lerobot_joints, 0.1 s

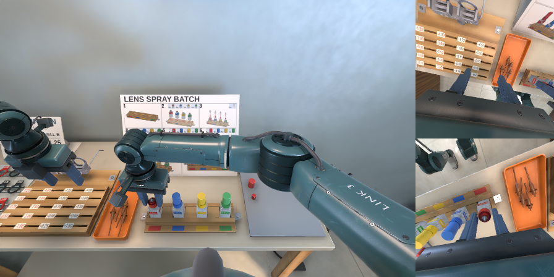R joints 76 -14 -93 65 78 -85 -93, 401 158 887, -2 0 -100, 11 99 0, 32. L joints 32 67 -26 112 71 -100 -149, 415 378 963, 11 1 -99, 2 -100 -1, 60. Torso joints 426. Base. Head 0 40. Camera 114 0 1363, 76 0 -64, 0 -100 0
{"right_j1.pos": 75.5, "right_j2.pos": -14.4, "right_j3.pos": -92.7, "right_j4.pos": 65.2, "right_j5.pos": 77.9, "right_j6.pos": -85.3, "right_j7.pos": -93.3, "right_grip.pos": 29, "left_j1.pos": 31.8, "left_j2.pos": 66.8, "left_j3.pos": -25.7, "left_j4.pos": 111.9, "left_j5.pos": 70.9, "left_j6.pos": -99.6, "left_j7.pos": -148.5, "left_grip.pos": 55, "t1.pos": 425.7, "forward.pos": 0.0, "left.pos": 0.0, "turn_left.pos": 0.0, "pan.pos": 0.1, "tilt.pos": 40.1}

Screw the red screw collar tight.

{"right_j1.pos": 75.5, "right_j2.pos": -14.4, "right_j3.pos": -92.7, "right_j4.pos": 65.2, "right_j5.pos": 77.9, "right_j6.pos": -85.3, "right_j7.pos": -93.2, "right_grip.pos": 14, "left_j1.pos": 31.8, "left_j2.pos": 66.8, "left_j3.pos": -25.7, "left_j4.pos": 111.9, "left_j5.pos": 70.9, "left_j6.pos": -99.6, "left_j7.pos": -148.5, "left_grip.pos": 55, "t1.pos": 425.7, "forward.pos": -0.2, "left.pos": -0.2, "turn_left.pos": 0.0, "pan.pos": 0.0, "tilt.pos": 40.1}
